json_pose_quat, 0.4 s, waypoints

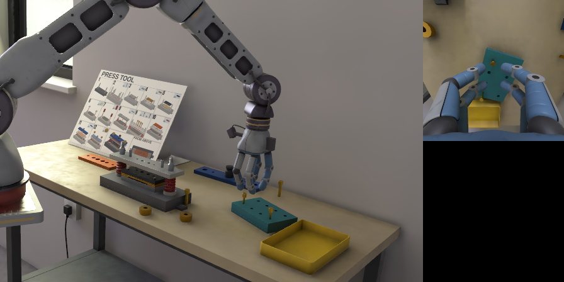R 901 -130 883, -1 0 -100, 91 41 -1, 26, tips 19 -21 147, 18 21 147, -18 21 146, -18 -20 147. Camera 214 -1160 1308, 46 85 -25, 89 -46 8
{"arm": {"position": [0.901, -0.130, 0.883], "rotation": [0.001, -0.542, -0.840, 0.003], "gripper": 0.026, "thumb": [0.019, -0.021, 0.147], "index": [0.018, 0.021, 0.147], "middle": [-0.018, 0.021, 0.146], "ring": [-0.018, -0.020, 0.147]}}

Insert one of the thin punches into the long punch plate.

{"arm": {"position": [0.900, -0.130, 0.877], "rotation": [-0.001, -0.543, -0.840, 0.003], "gripper": 0.022, "thumb": [0.019, -0.017, 0.147], "index": [0.018, 0.017, 0.147], "middle": [-0.018, 0.018, 0.147], "ring": [-0.018, -0.016, 0.147]}}
